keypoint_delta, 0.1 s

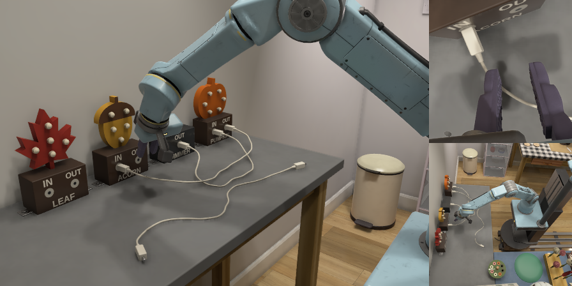R -166 334 878, -34 86 37, 74 -1 68, 25. Camera 1222, 0 34 94, 100 0 0

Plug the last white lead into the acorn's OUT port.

R528500505512500517521500505
